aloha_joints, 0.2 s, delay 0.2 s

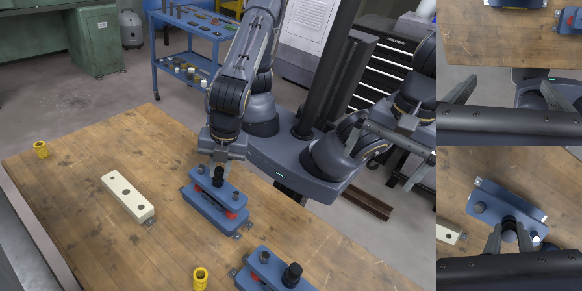R joints -55 41 -32 90 4 63 169, 435 9 141, -1 0 -100, -61 79 0, 24. L joints -22 -14 -12 105 -23 92 10, 293 288 290, 0 0 -100, 0 -100 0, 110. Torso joints 536. Base. Camera 806 317 636, -58 -50 -64, -71 70 9
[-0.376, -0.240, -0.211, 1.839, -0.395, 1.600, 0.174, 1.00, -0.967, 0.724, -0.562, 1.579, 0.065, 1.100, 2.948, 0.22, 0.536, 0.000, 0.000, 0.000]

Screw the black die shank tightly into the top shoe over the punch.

[-0.376, -0.240, -0.210, 1.837, -0.395, 1.602, 0.174, 1.00, -0.976, 0.729, -0.575, 1.575, 0.077, 1.102, 2.891, 0.35, 0.535, 0.000, 0.000, 0.000]
